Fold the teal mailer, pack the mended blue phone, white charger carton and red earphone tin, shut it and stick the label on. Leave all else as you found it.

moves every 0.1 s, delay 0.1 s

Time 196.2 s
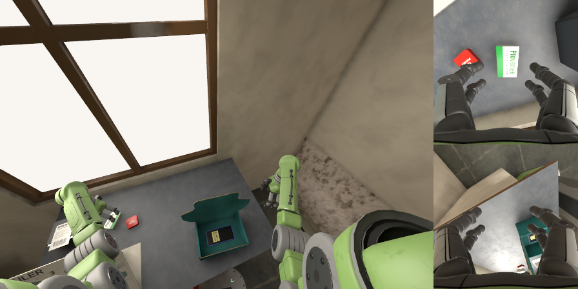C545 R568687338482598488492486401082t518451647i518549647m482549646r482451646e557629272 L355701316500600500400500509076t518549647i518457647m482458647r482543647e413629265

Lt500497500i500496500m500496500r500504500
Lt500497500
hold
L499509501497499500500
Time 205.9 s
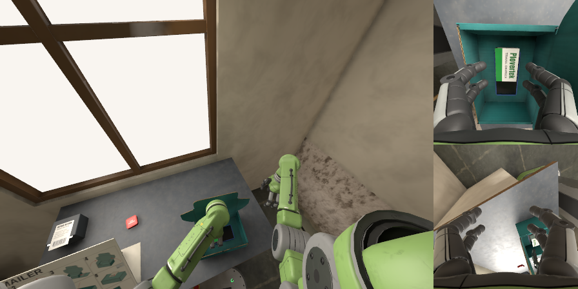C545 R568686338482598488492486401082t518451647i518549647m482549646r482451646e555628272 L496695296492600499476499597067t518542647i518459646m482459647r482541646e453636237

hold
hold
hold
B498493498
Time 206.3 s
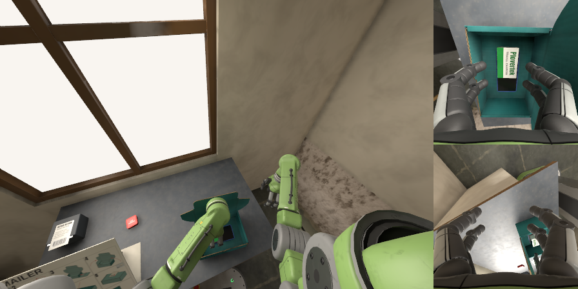C545 R568686338482598488492486401082t518451647i518549647m482549646r482451646e555628272 L496695296492600498476500597067t518542647i518459646m482459647r482541646e453636237

B494480494
B490467490
B488458486
B486453485
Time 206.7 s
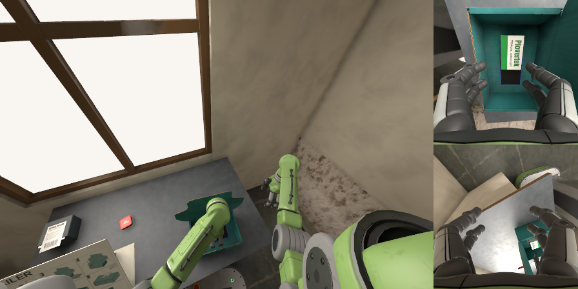C545 R569686338482598488492486401082t518451647i518549647m482549646r482451646e554628273 L497695296492600498476500597067t518542647i518459646m482459647r482541646e452636237

B486454485
B489462488
B493474491
B496487496
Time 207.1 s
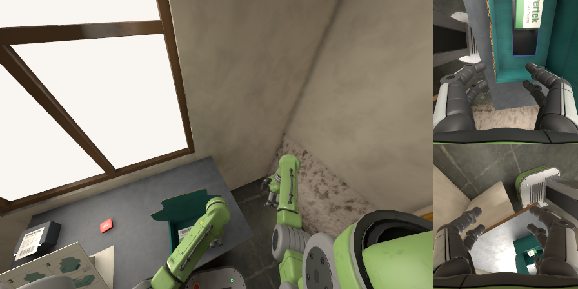C545 R565687338481597488492486401082t518451647i518549647m482549646r482451646e551628273 L493695297491600498476500597067t518542647i518459646m482459647r482541646e449636238

hold
hold
hold
hold
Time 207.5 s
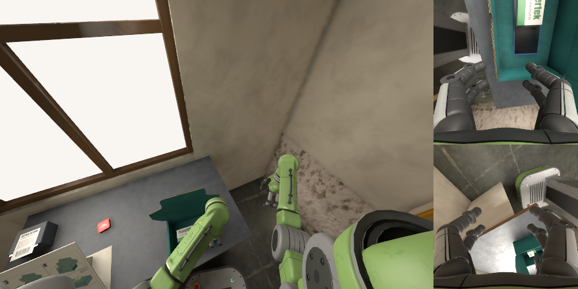C545 R568686338482598488492486401082t518451647i518549647m482549646r482451646e557628272 L496695296492600498476500597067t518542647i518459646m482459647r482541646e455636237

hold
hold
hold
hold
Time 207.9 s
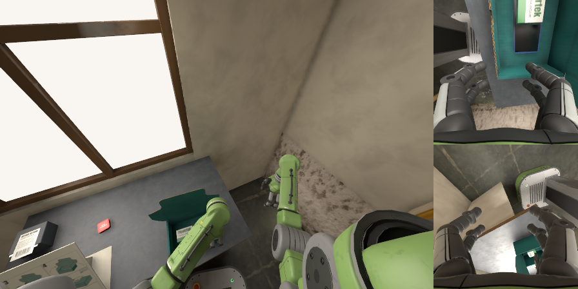C545 R567687338481597488492486401082t518451647i518549647m482549646r482451646e554628272 L495695296491600498476500597067t518542647i518459646m482459647r482541646e452636237

hold
L501473505507498501500t500504500i500495500m500496500r500505500
L505447511514497502500t500506500i500494500m500494500r500506500
L507436513517496502500t500505500m500495500
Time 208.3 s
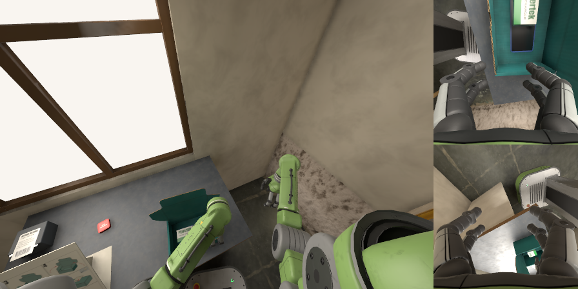C545 R568686338482598488492486401082t518451647i518549647m482549646r482451646e556628272 L497684299490599507474490596074t518545647i518455647m482456647r482545647e453634236

L506436514517495502500
L501437516516495502500
L496438519515495502500
L488441523513495502500
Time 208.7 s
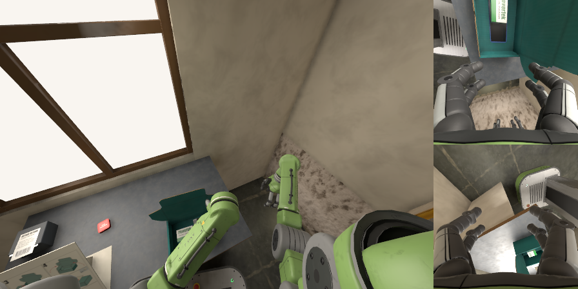C545 R568686338482598488492486401082t518451647i518549647m482549646r482451646e555628272 L497654309486594532467465588078t518547647i518453646m482453647r482547646e455627238

L481444527511495502500
L472450529509495501500
L464458530506495501500
L454470529503496501500
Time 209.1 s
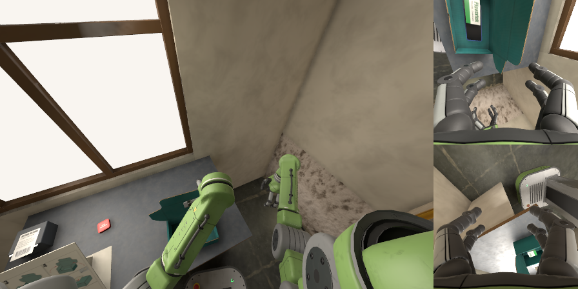C545 R568686338482598488492486401082t518451647i518549647m482549646r482451646e555628272 L484635322482590540462456581078t518547647i518453646m482453647r482547646e457622243

L446481526502496500500
L440491522501496500500
L437500519499497500500
L436505517498498500500
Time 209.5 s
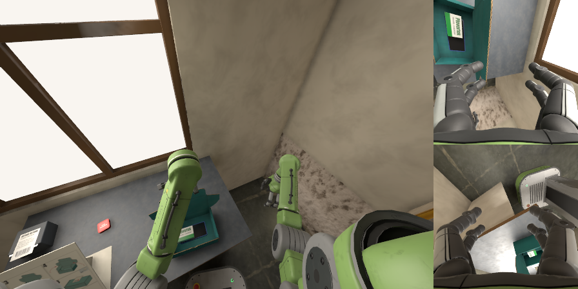C545 R568686338482598488492486401082t518451647i518549647m482549646r482451646e556628272 L458632331481590539457457580078t518547647i518453646m482453647r482547646e454622247

L437507515498497500500
L437511512498497501500
L437516508496498501500
L438522502495498500500
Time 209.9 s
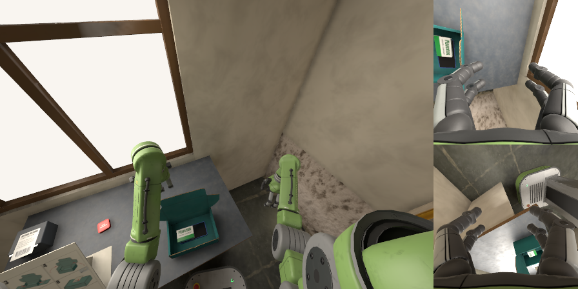C545 R568686338482598488492486401082t518451647i518549647m482549646r482451646e555628272 L431637336481592533455462581078t518547647i518453646m482453647r482547646e449624252

L441527497494498500500
L443532493493498500500
L445534490492498500500
L446535489492498499500
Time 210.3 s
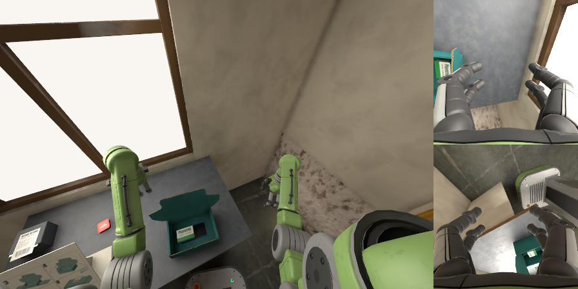C545 R568686338482598488492486401082t518451647i518549647m482549646r482451646e556628272 L410649333481595523452470583078t518547647i518453646m482453647r482547646e443627255

L446536488491498499500
L447537488491498500500
L447537487492498500500
L448538485492498500500
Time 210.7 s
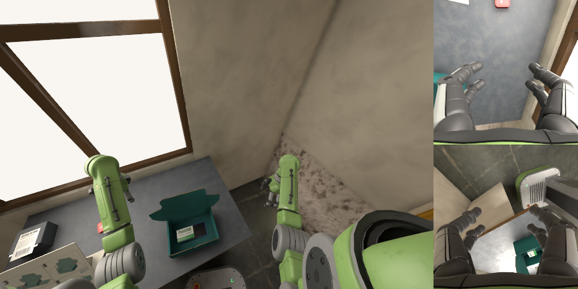C545 R568686338482598488492486401082t518451647i518549647m482549646r482451646e556628272 L384666327483598509449484584078t518547647i518453646m482453647r482547646e435629259

L449538484493498500500
L451540482494498499500
L452541480494497499500
L454541479495497500500
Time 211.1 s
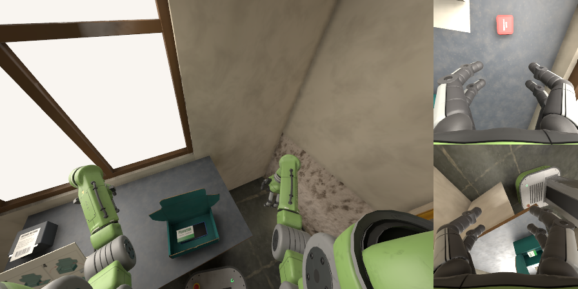C545 R568686338482598488492486401082t518451647i518549647m482549646r482451646e556628272 L366681321486599499446493584078t518547647i518453646m482453647r482547646e424630263

L455541478496497500500
L455542477496497499500
L459539478496497500500
L475525485e483499504
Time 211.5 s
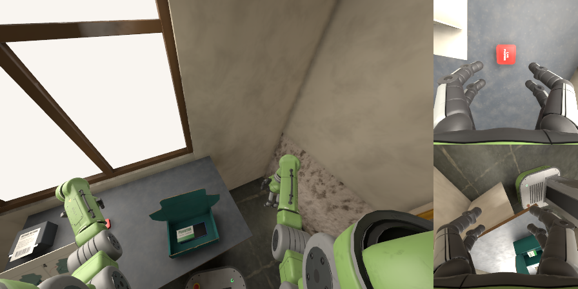C545 R568686338482598488492486401082t518451647i518549647m482549646r482451646e556628272 L346699311488599491442500581078t518547647i518453646m482453647r482547646e412628266

Re500500501 L492509494499500501500e495503501
hold
hold
hold
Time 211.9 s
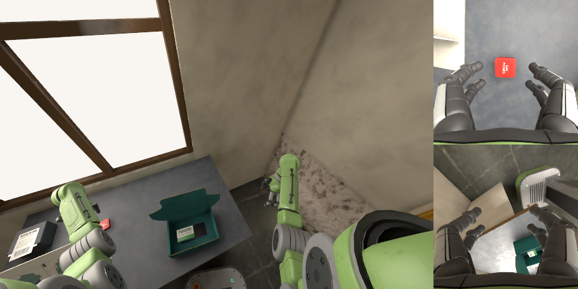C545 R568685338482598488492486401082t518451647i518549647m482549646r482451646e556627272 L344700310488599491442501581078t518547647i518453646m482453647r482547646e410628266

hold
L501500500
L502500500
hold
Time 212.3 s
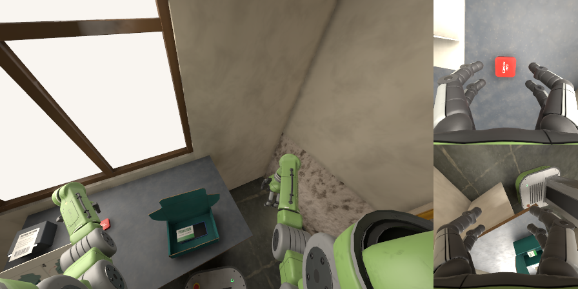C545 R568685338482598488492486401082t518451647i518549647m482549646r482451646e556627272 L345700310488599490442501581078t518547647i518453646m482453647r482547646e411628266

L502499499
hold
hold
L500520499501498499500
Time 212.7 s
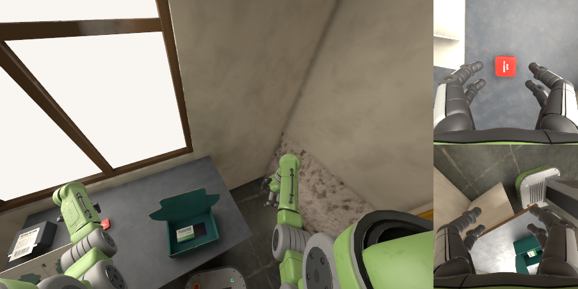C545 R568685338482598488492486401082t518451647i518549647m482549646r482451646e556627272 L345700310487599491442500581078t518547647i518453646m482453647r482547646e411628266

L500539499501496499500
L500536499501497499500
L500522499
L501515499
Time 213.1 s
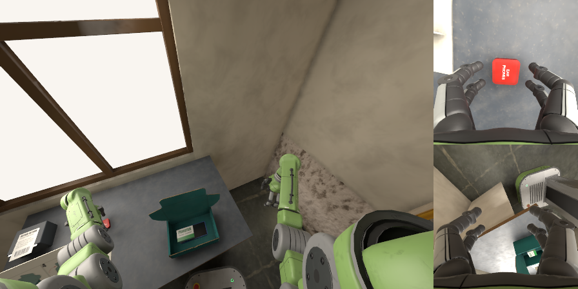C545 R568685338482598488492486401082t518451647i518549647m482549646r482451646e556627272 L345714310490599491439501579078t518547647i518453646m482453647r482547646e408627268

L502513499
L502507499
hold
L501501499
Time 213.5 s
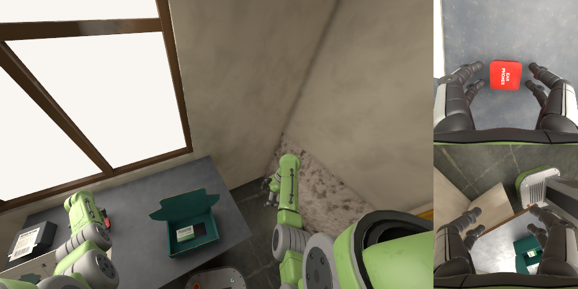C545 R568685338482598488492486401082t518451647i518549647m482549646r482451646e556627272 L344717310489599491439500579078t518547647i518453646m482453647r482547646e406627270

hold
hold
Lt500497500i500503500m500503500r500497500
Lt500495500i500505500m500505500r500495500
Lt500495500i500505500
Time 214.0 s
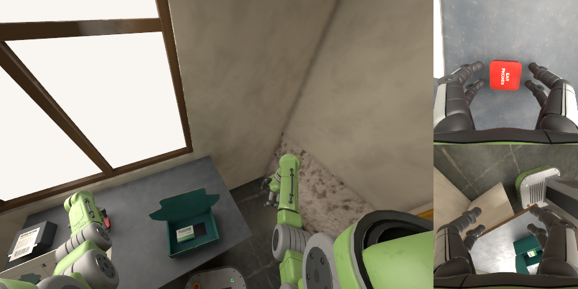C545 R568685338482598488492486401082t518451647i518549647m482549646r482451646e556627272 L344717310489599492439500579072t518544647i518456646m482454646r482545646e406626270

Lt500496500i500505500m500505500r500494500
Lt500496500i500505500m500505500r500495500
Lt500496500i500505500m500505500r500495500
Lt500495500i500505500m500505500r500495500
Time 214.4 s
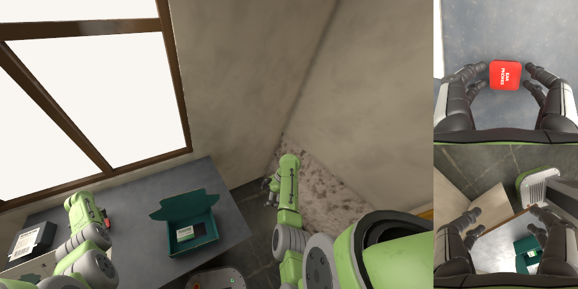C545 R568685338482598488492486401082t518451647i518549647m482549646r482451646e556627272 L344717310489599492439500579063t518539647i518461646m482457646r482541646e406626270

Lt500495499i500505500m500505500r500495500
Lt500495500i500505500m500505501r500495501
Lt500495500i500505500m500505500r500495500
Lt500501500i500500501m500505500r500495500
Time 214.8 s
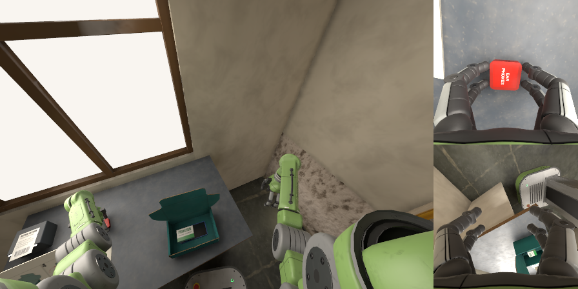C545 R568685338482598488492486401082t518451647i518549647m482549646r482451646e556627272 L344717310489599492439500579054t518534647i518465647m482462646r482537646e406626270

Lt500501500i500499500m500505500r500495500
Lm500505501r500495501
Lm500505500
Lm500501500r500495500
Lt500497499i500504499m500504499r500496499
Lt500491499i500513498m500513498r500487498
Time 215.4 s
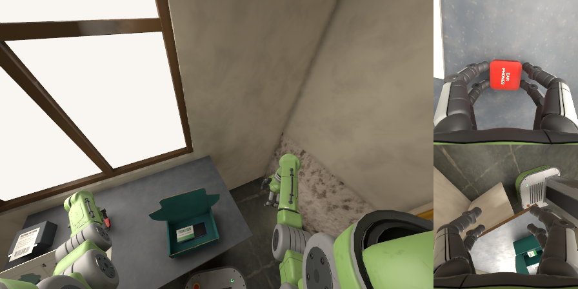C545 R568685338482598488492486401082t518451647i518549647m482549646r482451646e556627272 L344717310489599492439500579053t518534646i518466646m482464646r482533646e406626270

Lt500485497i500521495m500521495r500479495
L502499498t500485497i500522495m500523495r500477494
L503486498
L507472501500501500500
L523465511500503500500
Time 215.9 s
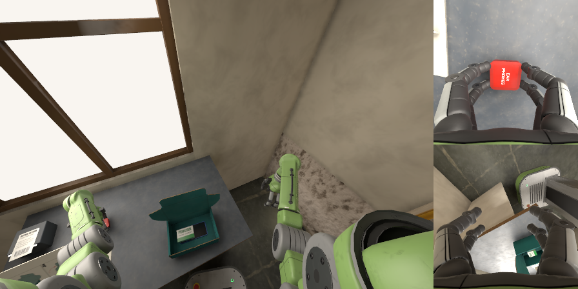C545 R568685338482598488492486401082t518451647i518549647m482549646r482451646e556627272 L347710311489599492440500580051t518533646i518467646m482466646r482532646e410628267

L542466518500505500500
L554470517500507500500
L560475513499508500500
L563480505499509499500
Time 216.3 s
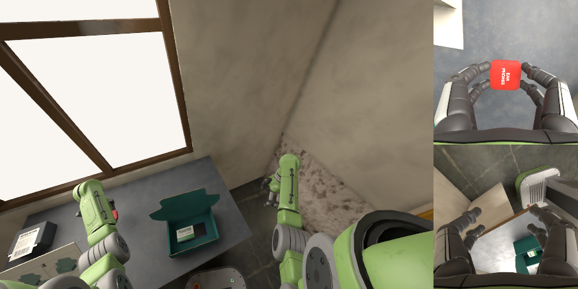C545 R568685338482598488492486401082t518451647i518549647m482549646r482451646e556627272 L366700317487599493447499585051t518533646i518467646m482466646r482532646e424634263

L564484499500510499500
L564487494500511499500
L561488493499511499500
L538492495
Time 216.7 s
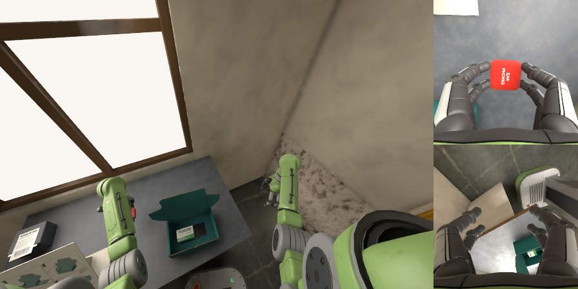C545 R568685338482598488492486401082t518451647i518549647m482549646r482451646e556627272 L393694316486599495461499592051t518533646i518467646m482466646r482532646e439637252

L514497498
hold
hold
hold
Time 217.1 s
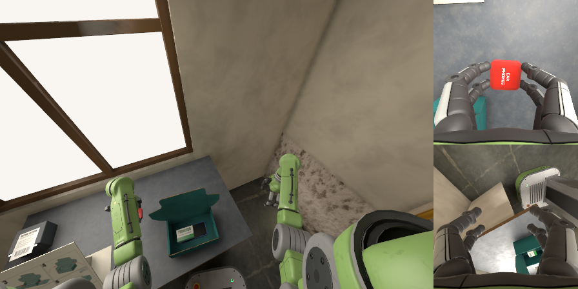C545 R568685338482598488492486401082t518451647i518549647m482549646r482451646e556627272 L397693316487599494462500593051t518533646i518467646m482466646r482532646e441637251

hold
hold
L500498498
hold
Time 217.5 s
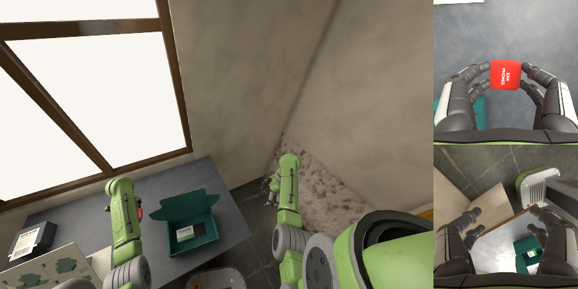C545 R568685338482598488492486401082t518451647i518549647m482549646r482451646e556627272 L396693316487599494462500593051t518533646i518467646m482466646r482532646e440637252

hold
hold
B497499501
B486497504
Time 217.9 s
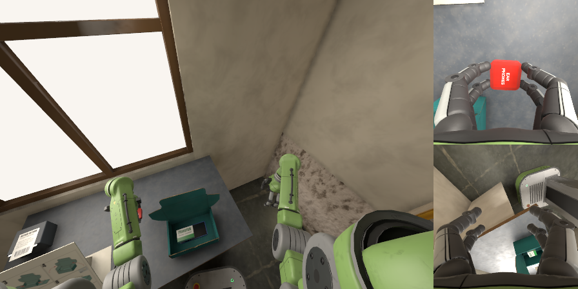C545 R568686337482598488492486401082t518451647i518549647m482549646r482451646e556627271 L397693315487599494462501593051t518533646i518467646m482466646r482532646e441637251

B472495508
L502497494501501500500 B459492512
B449490515
L502497494501500500500 B443489517
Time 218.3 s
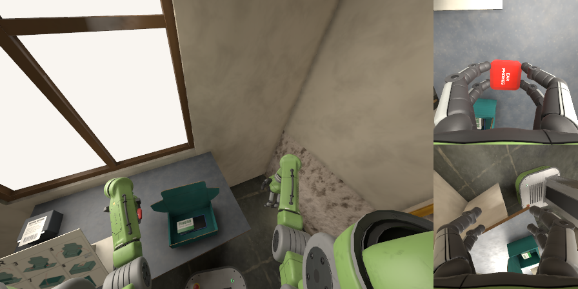C545 R568685336482598488492486401082t518451647i518549647m482549646r482451646e555627273 L397693314487599495463500593051t518533646i518467646m482466646r482532646e441637253

B441489518
B445489517
B452491514
B463493511
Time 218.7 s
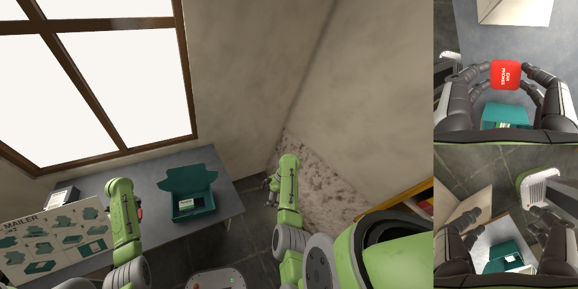C545 R568685339482598488492487401082t518451647i518549647m482549646r482451646e555627274 L396692317487599495463500593051t518533646i518467646m482466646r482532646e440637254

B477496507
hold
hold
hold
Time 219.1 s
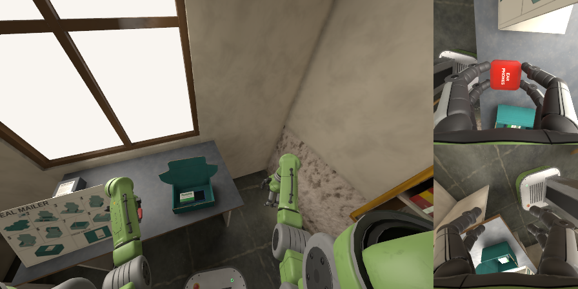C545 R568685338482598488492486401082t518451647i518549647m482549646r482451646e556627273 L396693316487599495463500593051t518533646i518467646m482466646r482532646e440637252

hold
hold
hold
hold
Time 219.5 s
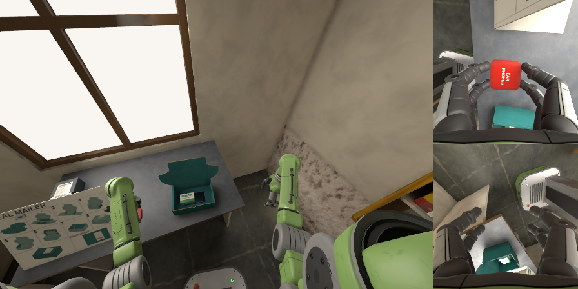C545 R568685337482598488492486401082t518451647i518549647m482549646r482451646e556627271 L396693315487599495463500593051t518533646i518467646m482466646r482532646e441637250

hold
hold
hold
L522499511500502500500
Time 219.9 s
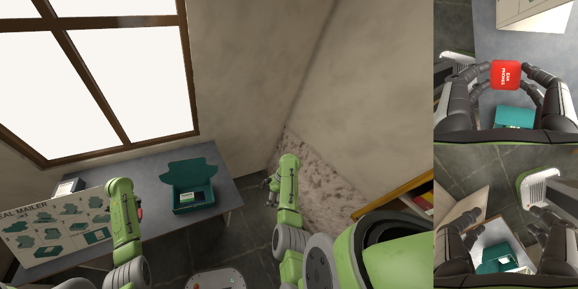C545 R568686338482598488492486401082t518451647i518549647m482549646r482451646e556627272 L396693316487599495463500593051t518533646i518467646m482466646r482532646e440637251

L544497521500503500500
L554497525500503500500
L553497525500504500500
L553497526500504500500
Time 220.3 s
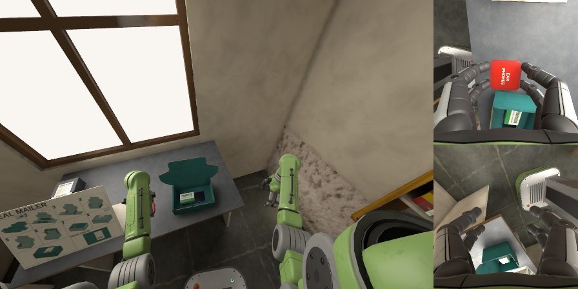C545 R568685338482598488492486401082t518451647i518549647m482549646r482451646e556627272 L416692326486599495467500595051t518533646i518467646m482466646r482532646e444636255

L552498526500504499500
L553499525501503499500
L554500524501503499500
L554501522500503499500
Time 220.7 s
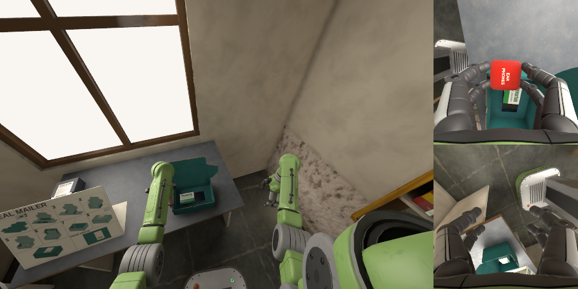C545 R568685338482598488492486401082t518451647i518549647m482549646r482451646e556627272 L439692337486599496472500596051t518533646i518467646m482466646r482532646e450633263

L554501521500503499500
L555502520501503499500
L555503520501503499500
L554504519500503499500
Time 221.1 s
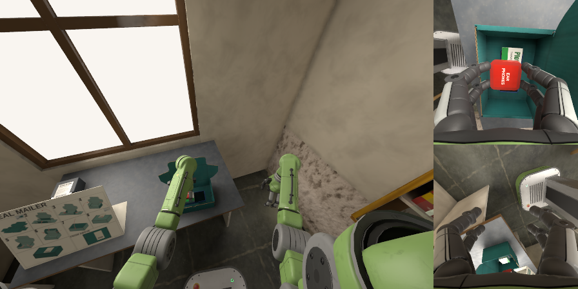C545 R568685338482598488492486401082t518451647i518549647m482549646r482451646e555627272 L466693348486599496477501597051t518533646i518467646m482466646r482532646e457629273

L551504517
L532503510501501499500
L510500503
hold
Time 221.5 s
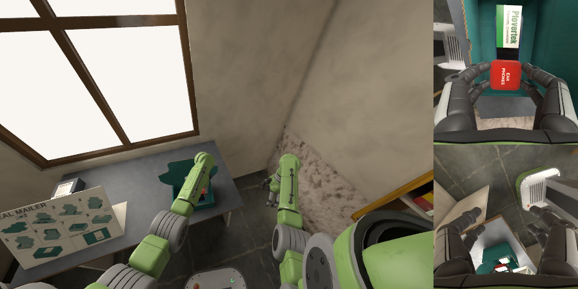C545 R567686337482598488492486401082t518451647i518549647m482549646r482451646e555627271 L477695352486599496478501598051t518533646i518467646m482466646r482532646e463625280

hold
hold
hold
hold
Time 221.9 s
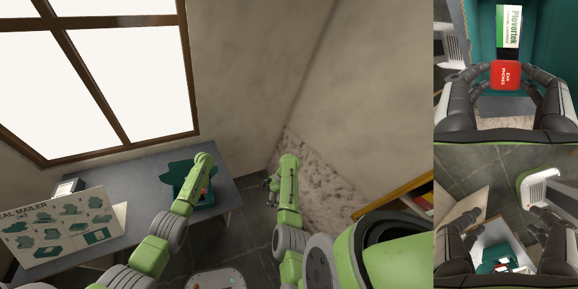C545 R568685338482598488492486401082t518451647i518549647m482549646r482451646e556627272 L477694352487599497478500598051t518533646i518467646m482466646r482532646e464625280

L499500499
L498500499
hold
hold
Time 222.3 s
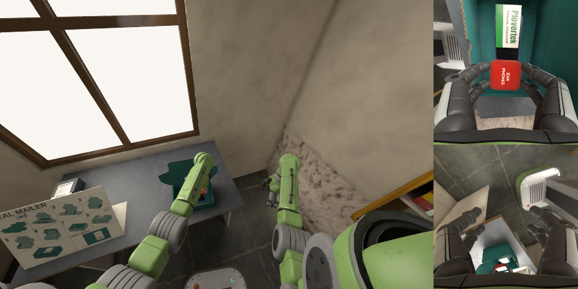C545 R568685338482598488492486401082t518451647i518549647m482549646r482451646e555627272 L476695352487599497478500598051t518533646i518467646m482466646r482532646e463626280

hold
L499514500
L499530500
L499537500
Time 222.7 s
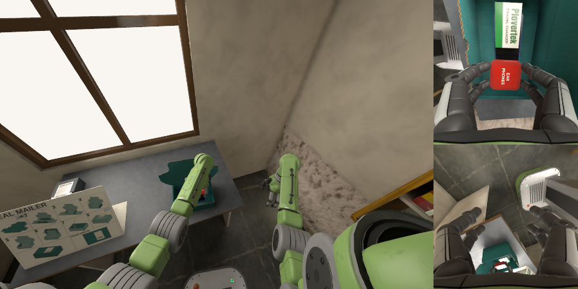C545 R568685338482598488492486401082t518451647i518549647m482549646r482451646e555627272 L476703352486599496478501598051t518533646i518467646m482466646r482532646e464626281

L499535501
L498528500
L498518499
L499509498
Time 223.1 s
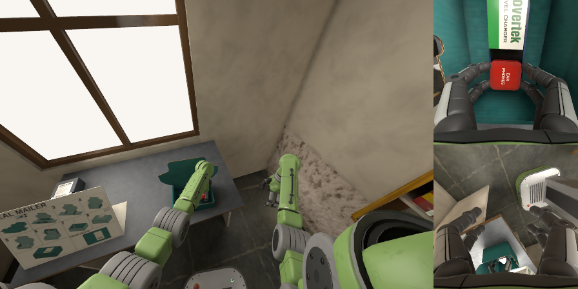C545 R568686337482598488492486401082t518451647i518549647m482549646r482451646e555627271 L476713353486599496478501598051t518533646i518467646m482466646r482532646e464627284

hold
L500500499501500500500
hold
Lt500488497i500516497m500516497r500483496
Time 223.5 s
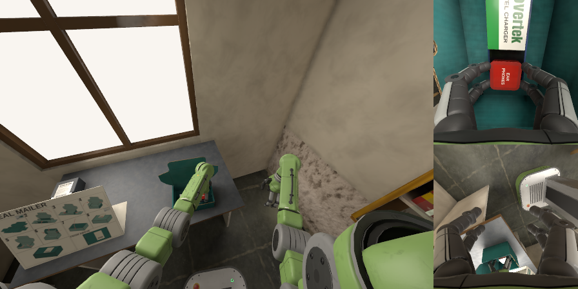C545 R568685338482598488492486401082t518451647i518549647m482549646r482451646e555627272 L476714353486599497478500598051t518533646i518467646m482465646r482532646e464627284

L499499499t500496499i500505499m500506499r500494499
Lt500501500i500499500m500499500r500501500
Lt500502500i500499500m500499500r500501500
Lt500502500i500499500m500499500r500502500
Lt500502500i500498500m500498500r500502500
Lt500505500i500495500m500495500r500507500
Lt500506500i500494500m500494500r500507500
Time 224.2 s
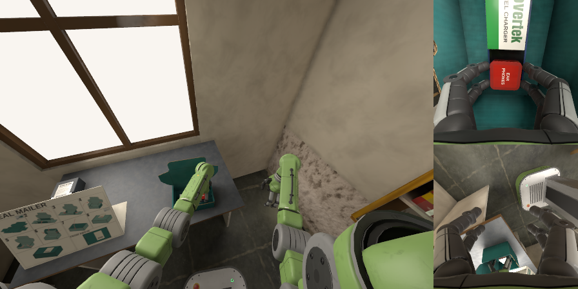C545 R568685338482598488492486401082t518451647i518549647m482549646r482451646e555627272 L476714353486599497478500598059t518537646i518463646m482462646r482536646e464627284

Lm500496500
hold
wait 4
L499498499
L499495499
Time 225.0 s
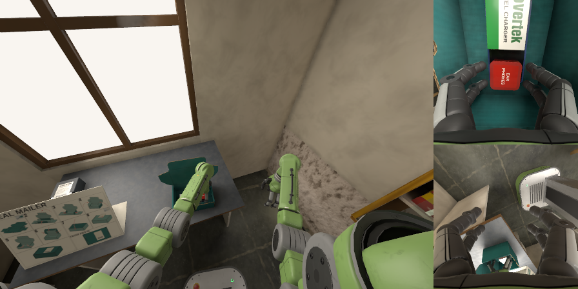C545 R568685338482598488492486401082t518451647i518549647m482549646r482451646e555627272 L476714353486599497478500598067t518542646i518459646m482458646r482542646e464627284

L499491499
L499483498
L500473498
L500463496
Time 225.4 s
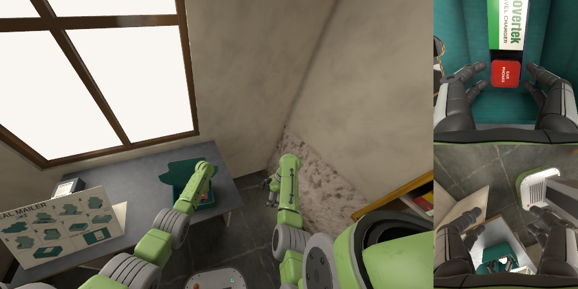C545 R568686338482598488492486401082t518451647i518549647m482549646r482451646e555627271 L476708353486599497478500598067t518542646i518459646m482458646r482542646e464627281

L500460495
L500473496
hold
hold
